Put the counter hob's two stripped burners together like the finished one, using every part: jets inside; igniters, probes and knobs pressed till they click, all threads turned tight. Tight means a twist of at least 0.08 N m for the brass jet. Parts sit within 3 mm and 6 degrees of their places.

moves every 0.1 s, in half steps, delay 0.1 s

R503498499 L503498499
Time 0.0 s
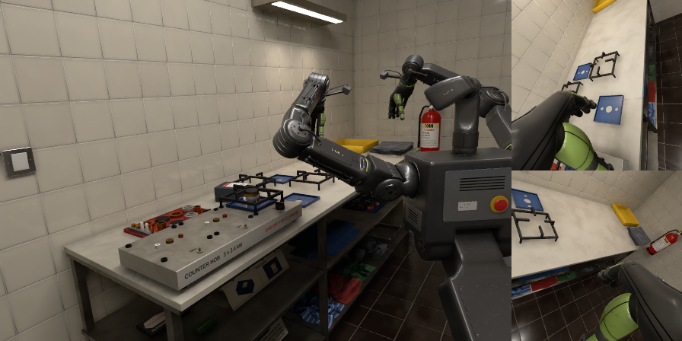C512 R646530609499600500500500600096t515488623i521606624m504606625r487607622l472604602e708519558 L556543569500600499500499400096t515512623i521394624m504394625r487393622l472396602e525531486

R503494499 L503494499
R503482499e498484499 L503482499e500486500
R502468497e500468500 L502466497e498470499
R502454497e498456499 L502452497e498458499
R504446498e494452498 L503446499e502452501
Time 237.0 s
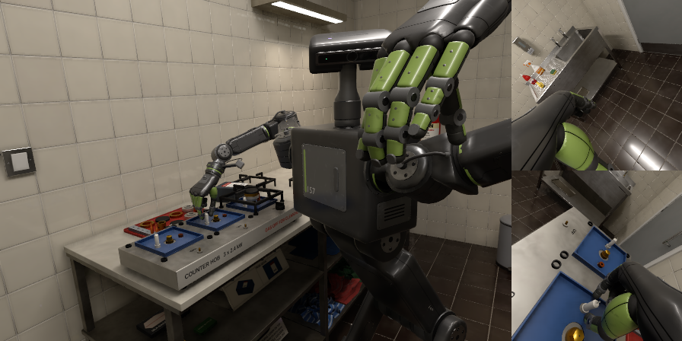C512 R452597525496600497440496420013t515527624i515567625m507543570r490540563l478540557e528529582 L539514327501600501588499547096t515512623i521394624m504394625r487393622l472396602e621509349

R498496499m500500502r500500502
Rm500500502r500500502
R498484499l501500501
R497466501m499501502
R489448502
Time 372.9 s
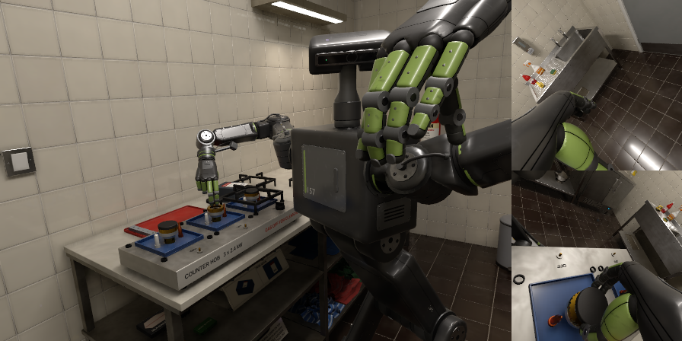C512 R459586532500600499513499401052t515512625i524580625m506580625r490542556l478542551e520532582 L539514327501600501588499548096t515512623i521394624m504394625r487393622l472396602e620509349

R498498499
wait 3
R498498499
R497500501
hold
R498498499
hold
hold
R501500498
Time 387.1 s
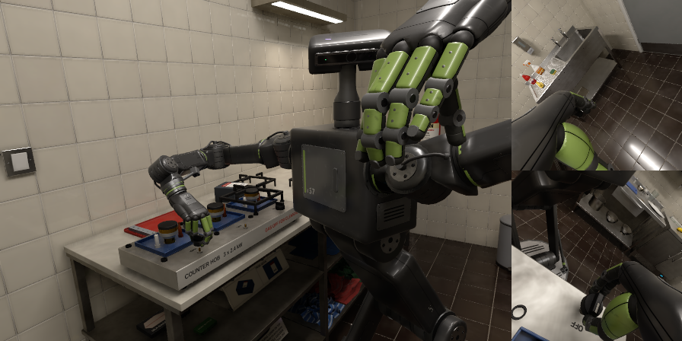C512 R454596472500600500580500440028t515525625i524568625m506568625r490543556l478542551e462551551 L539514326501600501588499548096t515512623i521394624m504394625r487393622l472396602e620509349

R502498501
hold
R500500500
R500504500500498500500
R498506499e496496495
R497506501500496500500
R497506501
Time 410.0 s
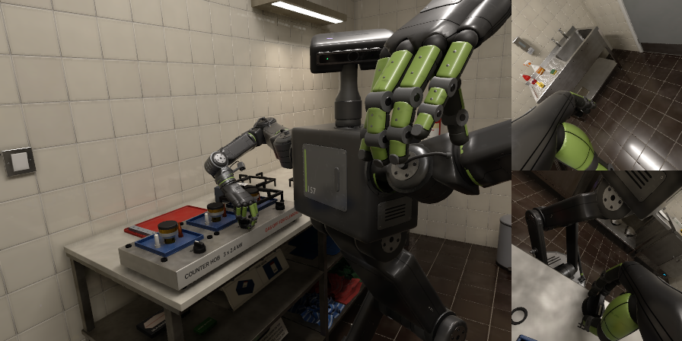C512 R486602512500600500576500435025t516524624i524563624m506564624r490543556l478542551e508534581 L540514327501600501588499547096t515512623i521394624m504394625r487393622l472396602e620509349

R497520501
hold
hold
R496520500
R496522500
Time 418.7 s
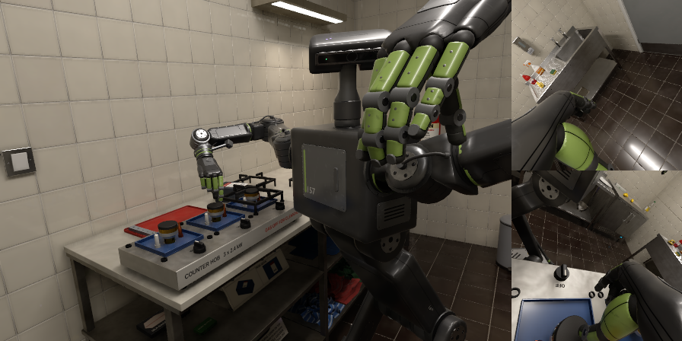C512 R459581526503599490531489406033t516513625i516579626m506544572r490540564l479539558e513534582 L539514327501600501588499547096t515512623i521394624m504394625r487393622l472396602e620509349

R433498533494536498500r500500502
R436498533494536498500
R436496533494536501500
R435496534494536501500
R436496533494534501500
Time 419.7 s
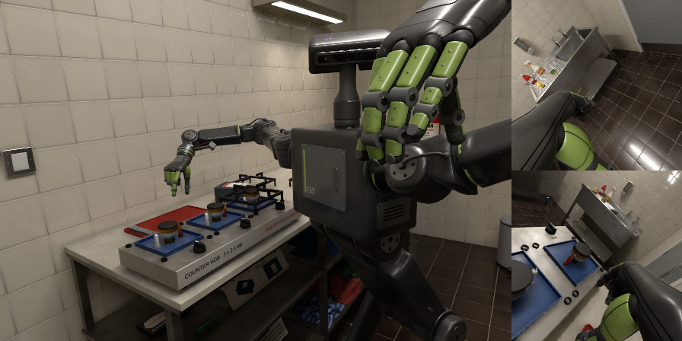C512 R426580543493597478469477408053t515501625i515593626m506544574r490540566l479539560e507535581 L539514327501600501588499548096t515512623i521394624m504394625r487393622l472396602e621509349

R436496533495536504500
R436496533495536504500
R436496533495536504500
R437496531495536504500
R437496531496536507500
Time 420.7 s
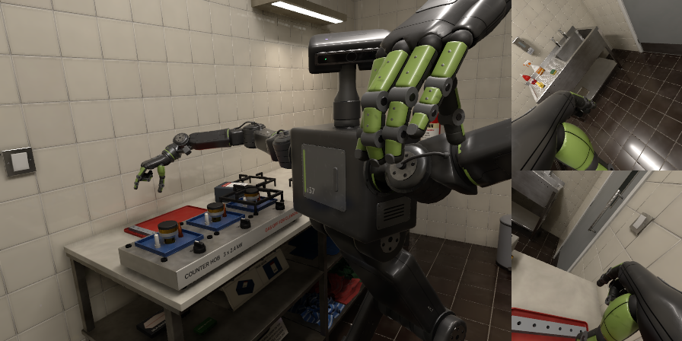C512 R389578561470594481420465452053t515501625i515593626m506544574r490540566l479539560e495538577 L539514327501600501588499548096t515512623i521394624m504394625r487393622l472396602e620509349

R437496528497536508500
R437494528497536508500
R438494529500536507500
R438496529500536507500
R437496528500536507500
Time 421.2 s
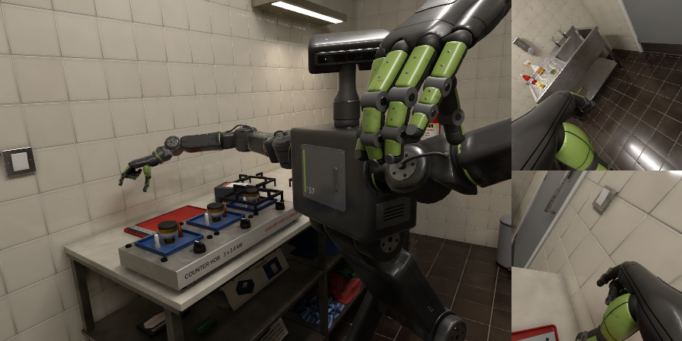C512 R372577570460591491411459481053t515501625i515593626m506544574r490540566l479539560e486541573 L539514327501600501588499548096t515512623i521394624m504394625r487393622l472396602e620509349

R444496524500532507500
R455494519500526507500
R467494514501520506500
R479496510501514503500
R490498505
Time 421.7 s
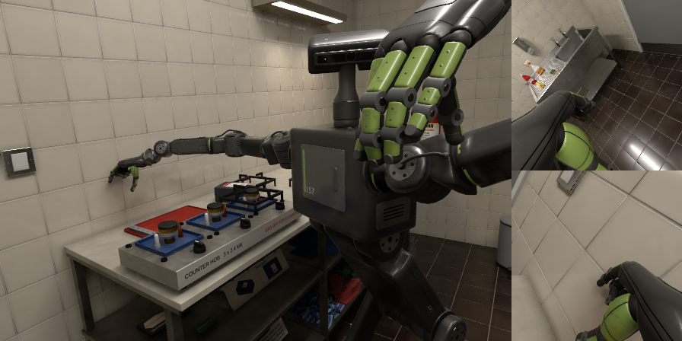C512 R360577575455589500411455501053t515501625i515593626m506544574r490540566l479539560e478544568 L539514327501600501588499548096t515512623i521394624m504394625r487393622l472396602e620509349

R499496502502502501500
R501496498
hold
R501498498 B500500499
B497499493
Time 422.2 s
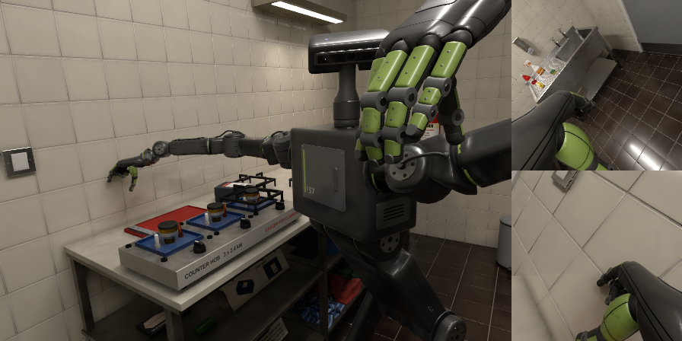C512 R360577576454589501411454502053t515501625i515593626m506544574r490540566l479539560e478544567 L539514327501600501588499547096t515512623i521394624m504394625r487393622l472396602e620509349

B492498482
B485496468
B480495456
B475494445
B470493436
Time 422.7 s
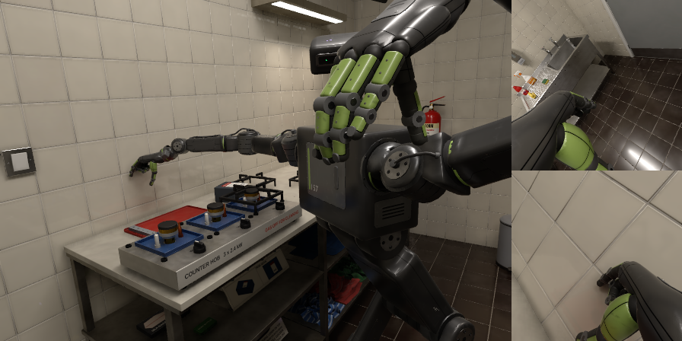C512 R383577606455589507412455513053t515501625i515593626m506544574r490540566l479539560e499544583 L528514336501600501593499536096t515512623i521394624m504394625r487393622l472396602e612509348

B467493429
B466493425
B466493424
B466493425
B467493427
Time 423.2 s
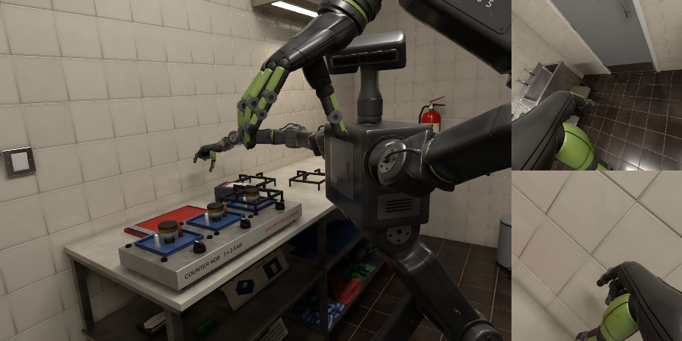C512 R438577656458589517418455534053t515501625i515593626m506544574r490540566l479539560e539544602 L512514358501600500599499512096t515512623i521394624m504394625r487393622l472396602e598509348

B469493433
B473494441
B478495452
B484496463
B489497475
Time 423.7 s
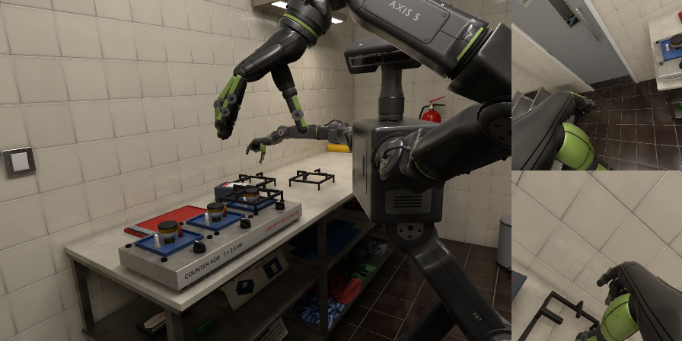C512 R499577688463589526428454552053t515501625i515593626m506544574r490540566l479539560e590544613 L503514381501600500599499488096t515512623i521394624m504394625r487393622l472396602e582509352

B495498488
hold
hold
hold
hold
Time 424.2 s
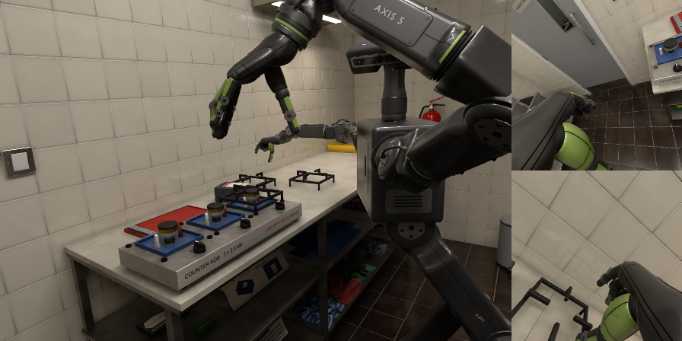C512 R504577690464589527429455554053t515501625i515593626m506544574r490540566l479539560e594544614 L501514384501600500599499486096t515512623i521394624m504394625r487393622l472396602e580509353

hold
R499512497
R495532497
R490554494
R490564494500498500500
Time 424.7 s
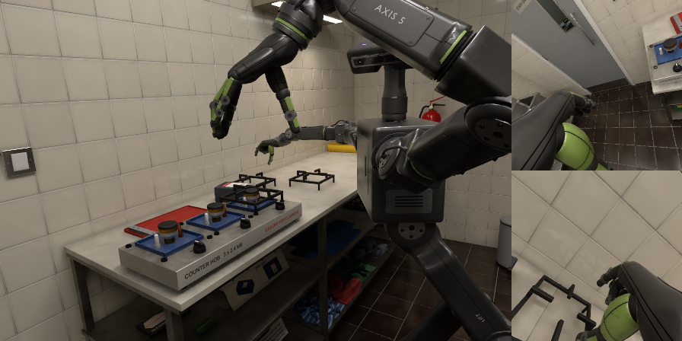C512 R503582690463589527429454554053t515501625i515593626m506544574r490540566l479539560e594545613 L502514383501600500599499486096t515512623i521394624m504394625r487393622l472396602e580509353

R492564495
R493558496
R495544497
R497528498
R499512497
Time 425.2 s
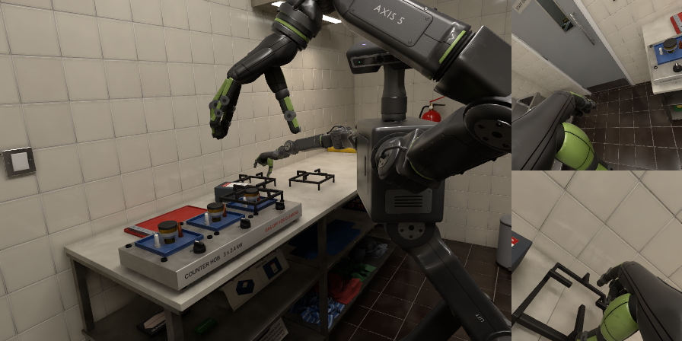C512 R501598689463589527428454553053t515501625i515593626m506544574r490540566l479539560e590551613 L502514384501600500599499486096t515512623i521394624m504394625r487393622l472396602e580509353

R501502498
hold
hold
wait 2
R500494496
hold
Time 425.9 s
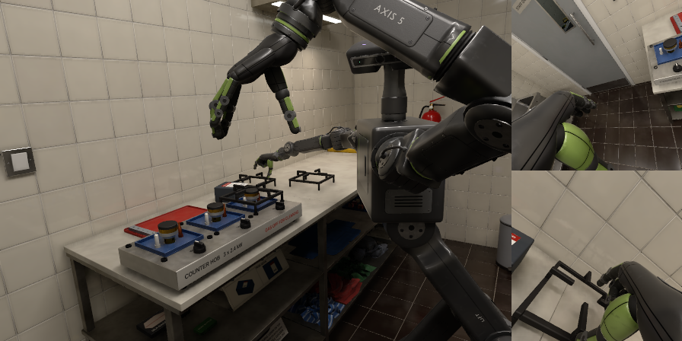C512 R501598689463589527429454553053t515501625i515593626m506544574r490540566l479539560e589551613 L502514384501600500599499486096t515512623i521394624m504394625r487393622l472396602e580509353

hold
hold
R503506499
R504516500
R504526500
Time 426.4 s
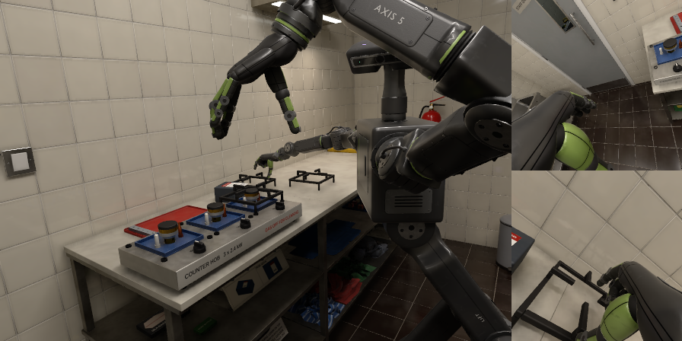C512 R502600689463589527428455553053t515501625i515593626m506544574r490540566l479539560e590551613 L502514384501600500599499486096t515512623i521394624m504394625r487393622l472396602e580509353

R503528499
R501530498
R503528499
R501524498
R501516498
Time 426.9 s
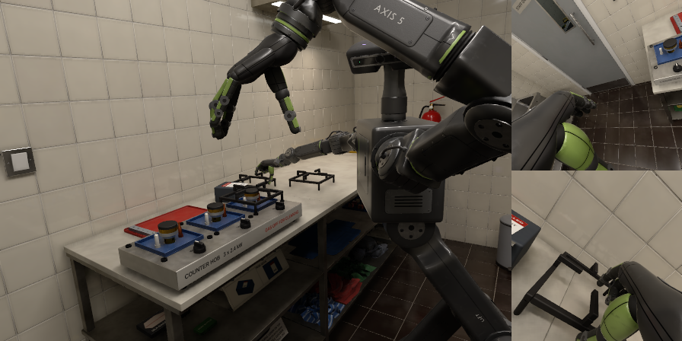C512 R502608689463589527428454553053t515501625i515593626m506544574r490540566l479539560e588556612 L502514384501600500599499486096t515512623i521394624m504394625r487393622l472396602e580509353

R500506500
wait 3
Rt500504500i500496500
hold
Rt500504500i500496500
Rt500504500i500496500
Rt500504500i500496500
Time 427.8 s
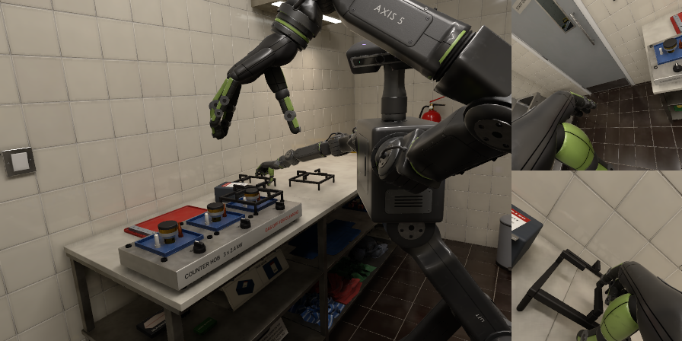C512 R502609689463589527428454553046t515505625i515588626m506544574r490540566l479539560e587557612 L502514384501600500599499486096t515512623i521394624m504394625r487393622l472396602e580509353

Ri500496500
Rt500503500i500501500
Rt500503500
Rt500503500
Rt500504500i500494500
Rt501517499i501481499m500500497r500500497l500500498
Rt502529495i502470495
Rt502532494i502468494m501500497r500500497l501500497
Rt502535492i503467493m501500497r500500497
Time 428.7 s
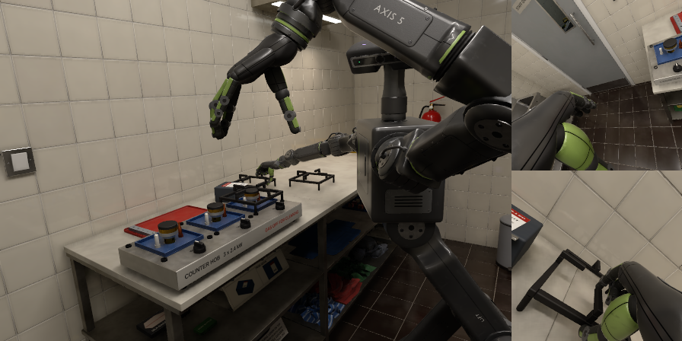C512 R502609689463589527428455553038t515511625i515584625m506544572r490540564l479539558e587557612 L501514384501600500599499486096t515512623i521394624m504394625r487393622l472396602e581509353

Ri503467493m500500497r500500497l501501497
R501496498502500501500m500500497r500500497
Rt503533493m500500497r500500497l500500498
Rm500500497l500500498
R501488498m500500497r500501497l500500498
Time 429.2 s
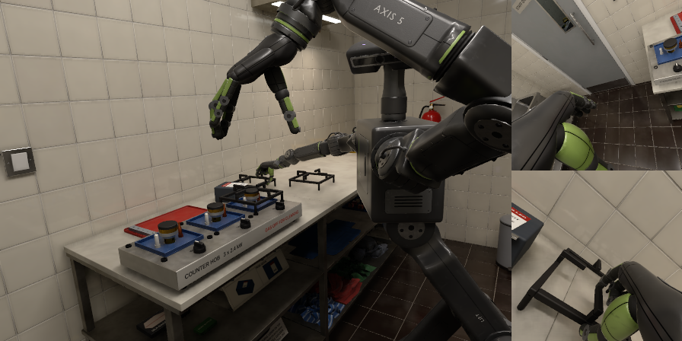C512 R502609689465590526428456553037t515512625i515583625m506544567r490540559l479540554e587557612 L501514383501600500599499486096t515512623i521394624m504394625r487393622l472396602e581509353

R501476498
R499458497t502534492m500501498l500501498
R499436497
R500416496i503470494m500501498r499501499
R503400492504500505500
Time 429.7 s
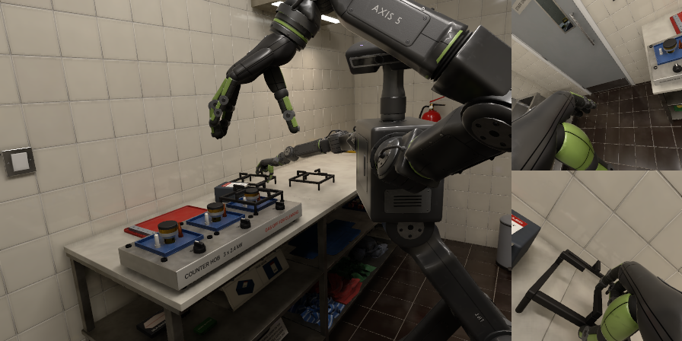C512 R502602689465590526427457553039t515509624i515581625m506545564r490541557l478541551e589551613 L501514384501600500599499486096t515512623i521394624m504394625r487393622l472396602e580509353

R500398486
R494404472503500507500
R487424449
R480444428
R477460414
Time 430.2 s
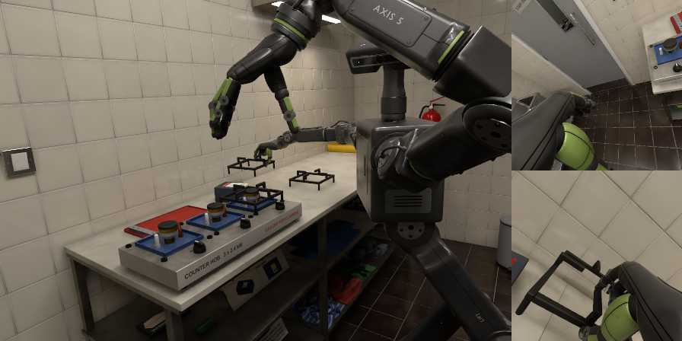C512 R500582684464590526428456553039t514509624i516581626m506545562r490542556l478541551e596545614 L501514384501600500599499486096t515512623i521394624m504394625r487393622l472396602e580509353

R476464408
R476466408
R476466408
R476466411
R476466411504500505500
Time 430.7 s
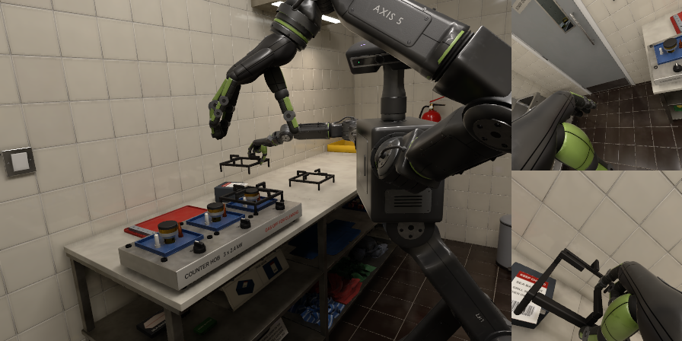C512 R493574658464590527428455553039t514509624i516581626m506545562r490542556l478541551e602542613 L501514384501600500599499486096t515512623i521394624m504394625r487393622l472396602e580509353

R476468411
R476468408
R476468408t505537492r500501499l500501500
R476466408
R476472408e464504501
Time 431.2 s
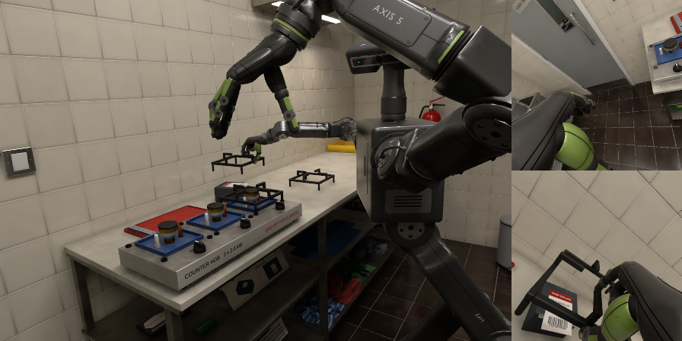C512 R486568635464589527428455553039t515509624i516581626m506545562r490542556l478542551e596543614 L501514384501600500599499486096t515512623i521394624m504394625r487393622l472396602e581509353

R477478409e460502500
R476486408e453504499
R477490407e447510497
R477490407e439510492
R476490408502500504500e435508490
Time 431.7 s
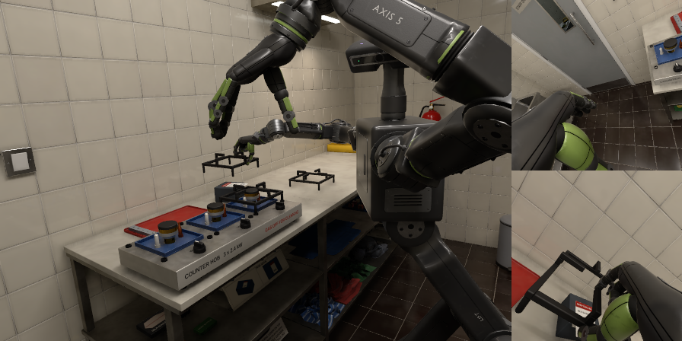C512 R479566611464589527428455553039t516509624i516581626m506545562r490543556l478542551e583545613 L501514384501600500599499486096t515512623i521394624m504394625r487393622l472396602e580509353

R476490408e433510486
R477492407e429514481
R477492407e425512476
R477492407e425506473
R477494407502500504500
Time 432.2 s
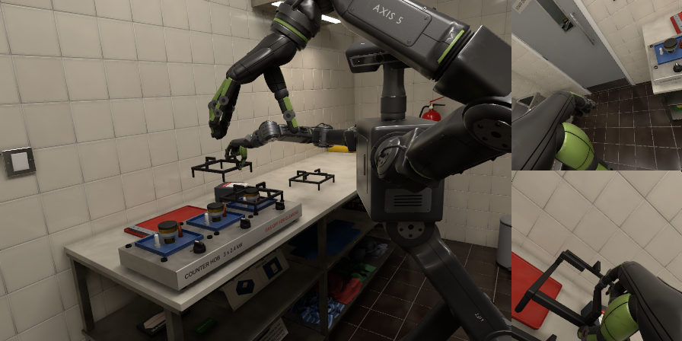C512 R471565587464589527429455553039t516509624i516581626m506545562r490543556l478542551e564548607 L501514384501600500599499486096t515512623i521394624m504394625r487393622l472396602e581509353

R477490409t502536493i502471494
R476490408
R477492409
R476494408t502538492
R476492408504500505500e430500439
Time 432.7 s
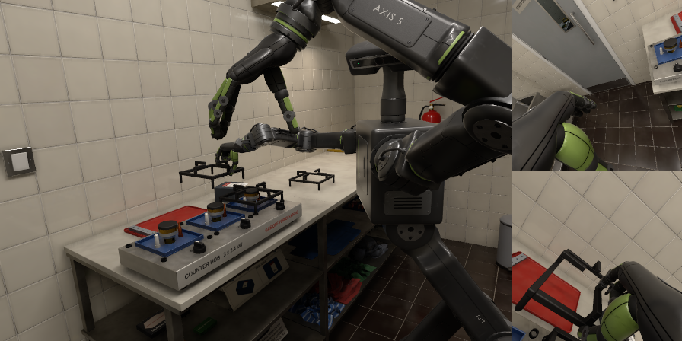C512 R464565562464589528429455553039t516509625i515580626m506545562r490543556l478542551e543550594 L501514383501600500599499486096t515512623i521394624m504394625r487393622l472396602e581509354

R477492409e433494434
R479492411t501536493e439492432
R478494412t502538492e444498431
R476490411t501536492e447498423
R476492411t502537492e453496422
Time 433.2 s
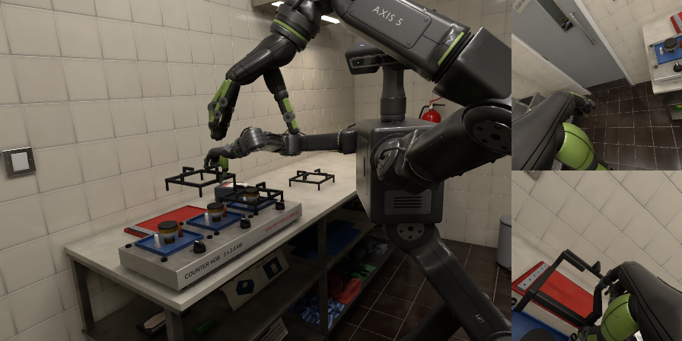C512 R457565538463589528429454553039t515509624i515580626m506545562r490543556l478542551e527549575 L501514383501600500599499486096t515512623i521394624m504394625r487393622l472396602e581509353

R479496411e458494421
R478498412e463496417
R476496411e469496416
R478498412e474494414
R478498412e477492407
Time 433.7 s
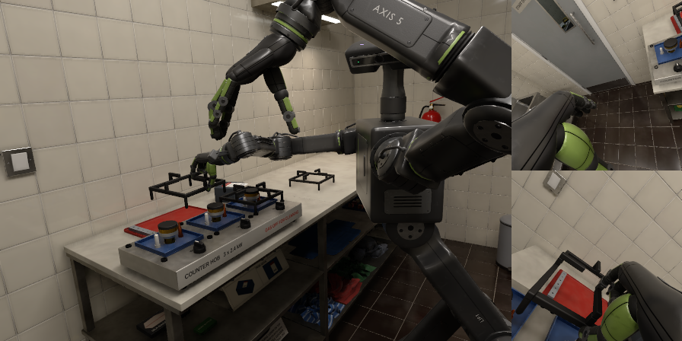C512 R449566514464589528429454553039t515509624i515580626m506545562r490543556l478542551e518548553 L501514383501600500599499486096t515512623i521394624m504394625r487393622l472396602e581509353

R478498412e484490409
R478498412e488472404
R479500411e493458403
R478506415e501474398
R484520433501500506500e506498413
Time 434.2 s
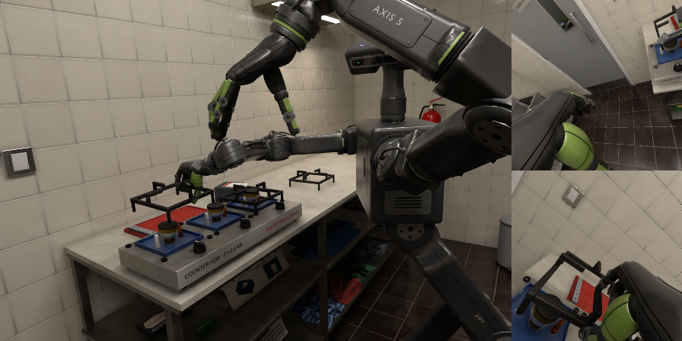C512 R443568490464589529429454553039t514509624i515580626m506545562r490543556l478542551e516542527 L501514383501600500599499486096t515512623i521394624m504394625r487393622l472396602e581509353

R493544460t503538492
R499556487
R502550501
R505538503t503536492
R506524502
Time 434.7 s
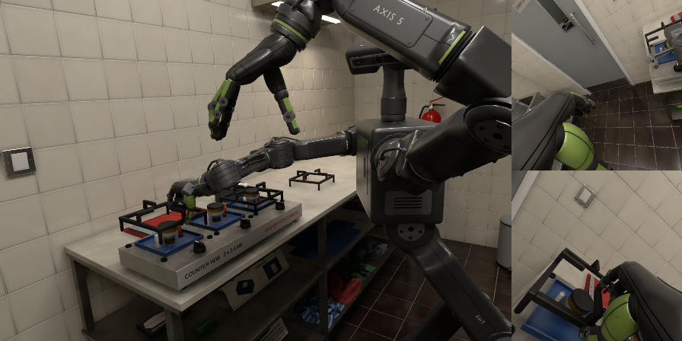C512 R440582482463588528429453553039t514509624i515581626m506545562r490543556l478542551e517549521 L501514383501600500599499486096t515512623i521394624m504394625r487393622l472396602e581509353

R506510499
Rt503537492
hold
hold
hold
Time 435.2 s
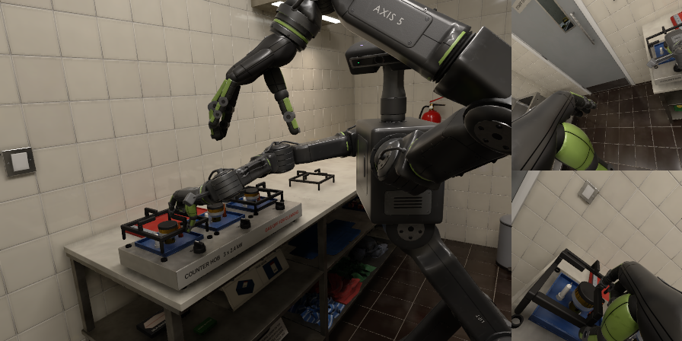C512 R440585481463588528429453553039t514509624i515580626m506545562r490543556l478542551e517551520 L501514383501600500599499486096t515512623i521394624m504394625r487393622l472396602e581509353

hold
R505492503
R507490504
R507490504
hold
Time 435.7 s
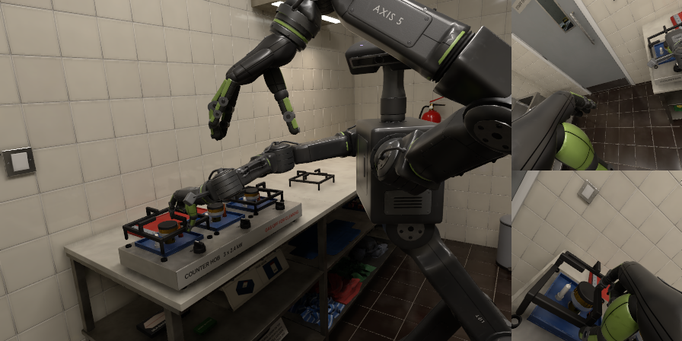C512 R440585482463588528429453553039t514509624i515580626m506545562r490543556l478542551e517551521 L501514383501600500599499486096t515512623i521394624m504394625r487393622l472396602e581509353

R505492503
hold
hold
R503494502
R505498503502502501500
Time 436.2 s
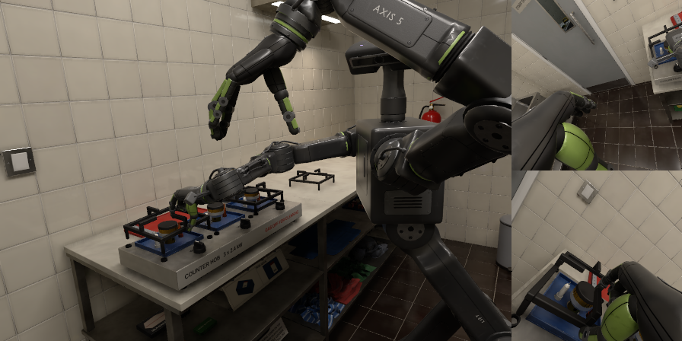C512 R441585482463588528429453553039t514509624i515580626m506545562r490543556l478542551e517551521 L501514383501600500599499486096t515512623i521394624m504394625r487393622l472396602e581509353

R505500503
R505500503501504503500t504538492
R504500505501504503500
R504502505
R503500502501502503500
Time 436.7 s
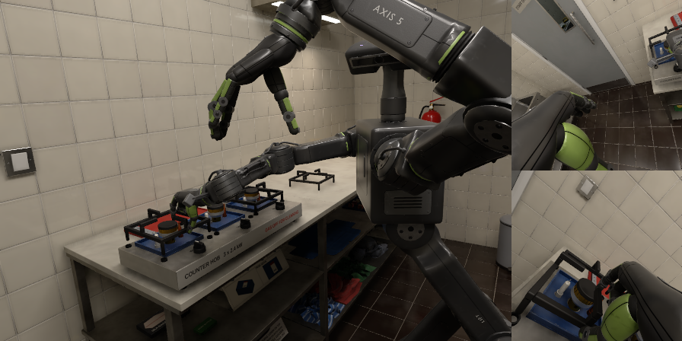C512 R441587483465589529430455555039t515509624i515580626m506545562r490543556l478542551e517552521 L501514383501600500599499486096t515512623i521394624m504394625r487393622l472396602e581509353

R503498502
R504498500
R504500500
R504502500
R504502500
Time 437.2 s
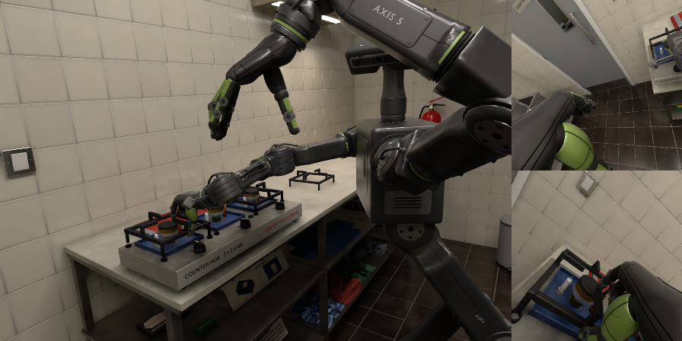C512 R441589483465589528431455556039t515509624i515580626m506545562r490543556l478542551e518553520 L501514383501600500599499486096t515512623i521394624m504394625r487393622l472396602e581509353

R506502502
R505502503
R503504502
R503502502502500501500
R504500500t504536493
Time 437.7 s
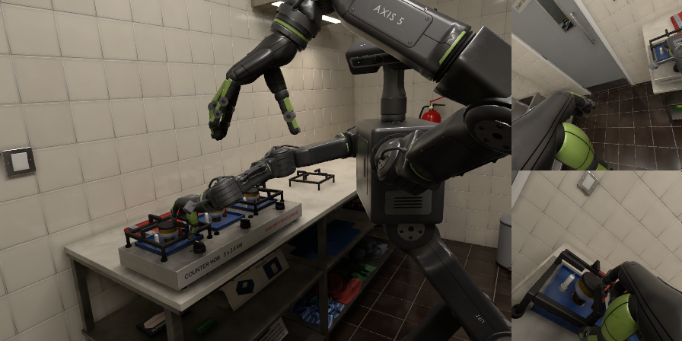C512 R441591483465589529431455556039t514509624i515581626m506545562r490543556l478542551e518554520 L501514383501600500599499486096t515512623i521394624m504394625r487393622l472396602e581509353

Rt504537492i503471493
hold
hold
R503492502
hold
hold
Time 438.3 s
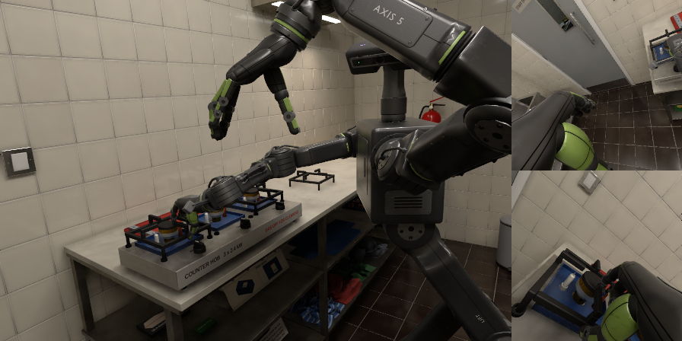C512 R441591483466590528430456556038t514510624i515581625m506545562r490543556l478542551e518554520 L501514383501600500599499486096t515512623i521394624m504394625r487393622l472396602e581509353

hold
R504492500
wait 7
R503496502500500500500t503529496i502476496
Rt501511499i501491499
Rt500499500i500501500
Rt500497500i500503500
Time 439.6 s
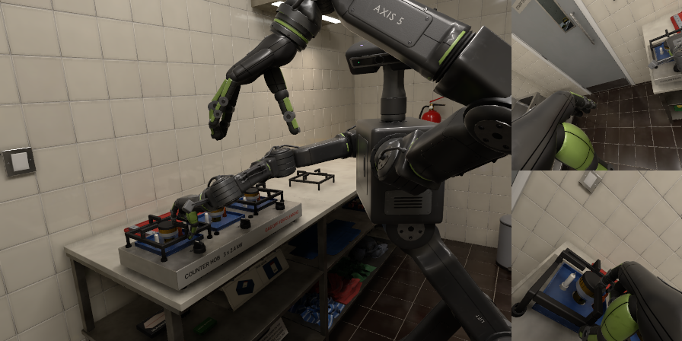C512 R441591483467590528430457556039t515509624i515581625m506545562r490543556l478542551e518554520 L501514383501600500599499486096t515512623i521394624m504394625r487393622l472396602e581509353

Rt500496500i500505500
Rt500491500i500511500m500499505r500498503l500500502
R503500502t500494500i500509500m500499506r500498506l501498505
Rt501497500i500504500m500500506r500498506l500498503
Rt501501500i500499500m500500506r500500503l501498505
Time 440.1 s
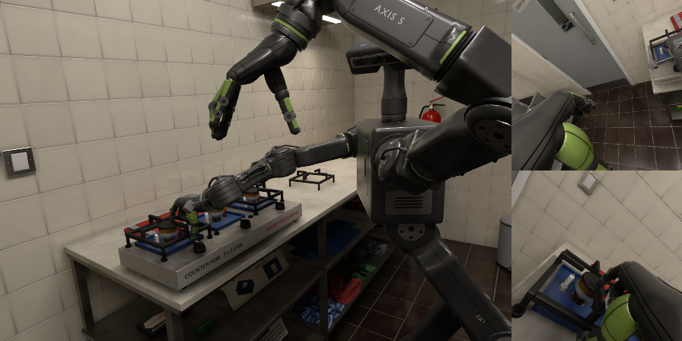C512 R441591483466590528430456556054t515500624i515593625m506544567r490541560l478541554e518554520 L501514383501600500599499486096t515512623i521394624m504394625r487393622l472396602e581509353

R503502502t500502500m500499505r500500502l501499504
R502504501m500499504r500499503l501499504
Rl500500502
Rm500500501r500500502
Rm500500501r500501502
